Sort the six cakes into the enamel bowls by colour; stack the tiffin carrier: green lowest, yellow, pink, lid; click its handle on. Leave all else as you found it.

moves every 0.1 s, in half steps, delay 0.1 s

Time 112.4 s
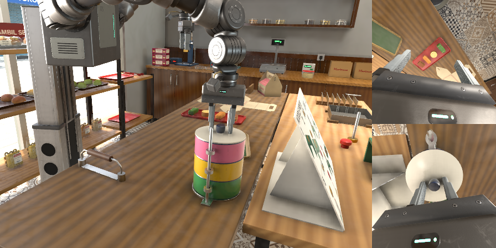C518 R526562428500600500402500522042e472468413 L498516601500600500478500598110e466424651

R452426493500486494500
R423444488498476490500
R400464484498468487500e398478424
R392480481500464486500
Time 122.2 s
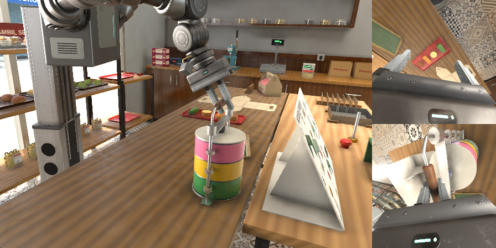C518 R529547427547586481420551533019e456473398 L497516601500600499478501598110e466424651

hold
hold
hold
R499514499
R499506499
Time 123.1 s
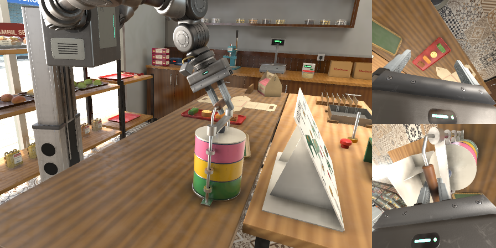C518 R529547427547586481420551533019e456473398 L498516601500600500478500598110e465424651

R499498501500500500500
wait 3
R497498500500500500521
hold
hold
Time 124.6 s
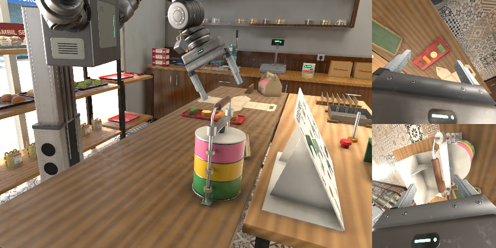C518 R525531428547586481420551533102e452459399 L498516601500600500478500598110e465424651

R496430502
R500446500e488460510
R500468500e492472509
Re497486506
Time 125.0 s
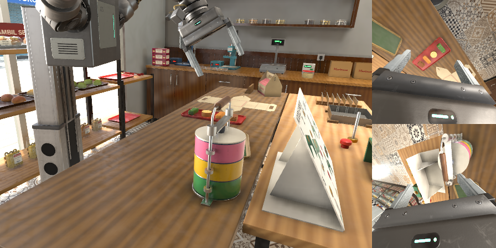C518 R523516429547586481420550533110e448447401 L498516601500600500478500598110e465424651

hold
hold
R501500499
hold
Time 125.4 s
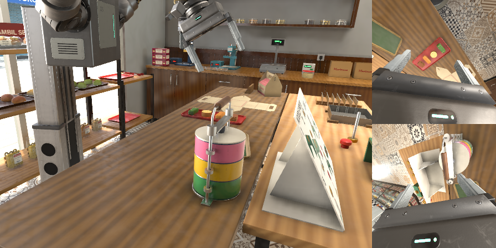C518 R523514429547586481420550533110e448445402 L497516601500600500478500598110e465424651

hold
hold
hold
hold
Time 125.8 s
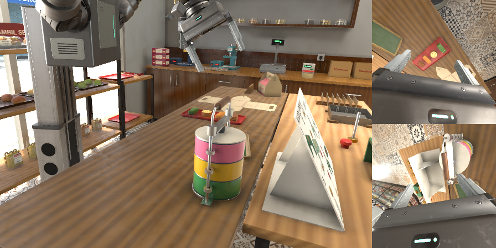C518 R524514429547586481420550533110e448445402 L498516601500600500478500598110e465424651

hold
hold
hold
hold
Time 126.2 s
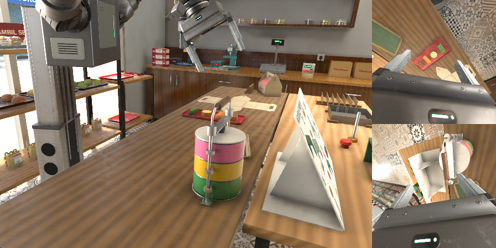C518 R524514429547586481420550533110e448445402 L498516601500600500478500598110e465424651

done
